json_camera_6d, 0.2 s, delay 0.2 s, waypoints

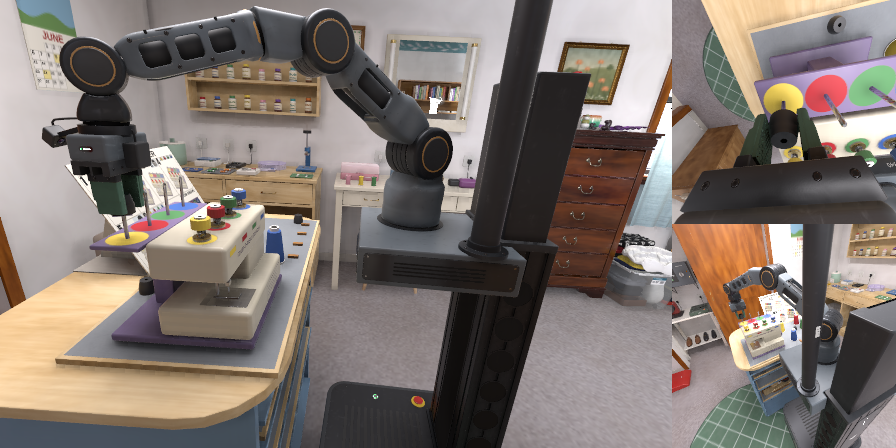R -333 -33 500, -4 94 33, 4 -33 94, 32. Base. Camera 406, 5 -94 -33
{"arm": {"position": [-0.333, -0.033, 0.500], "rotation": [-0.998, -0.055, 0.021, 0.038, -0.329, 0.943], "gripper": 0.032}, "base": [0.000, 0.000, 0.000]}

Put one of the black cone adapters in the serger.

{"arm": {"position": [-0.335, 0.002, 0.514], "rotation": [-0.998, -0.055, 0.021, 0.038, -0.329, 0.944], "gripper": 0.021}, "base": [0.000, 0.000, -0.001]}
